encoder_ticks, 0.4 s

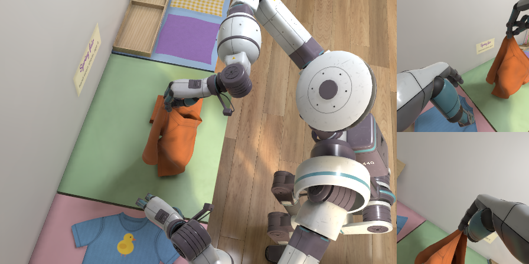R joints 153 32 -86 126 56 -89 90, 664 51 1158, 43 6 -90, 90 9 44, 0, tips 12 62 146, 28 58 151, 9 56 79. L joints 65 61 11 120 91 -91 25, 608 370 1060, 0 -39 -92, -95 28 -12, 91, tips 21 -4 154, 30 -116 155, 6 -115 154. Torso joints 284. Base. Camera 481 874 2389, 5 -52 -85, -98 -19 6
3787,2412,1066,3486,2686,1031,3070,0,12,62,146,28,58,151,9,56,79,2787,2743,2178,3412,3079,1017,2328,91,21,-4,154,30,-116,155,6,-115,154,284,0,0,2048

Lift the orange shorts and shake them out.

3781,2459,1126,3458,2692,1090,2962,0,24,75,141,29,43,142,9,55,79,2807,2707,2168,3385,3119,1034,2308,82,21,-8,153,30,-111,155,6,-109,154,284,0,0,2048
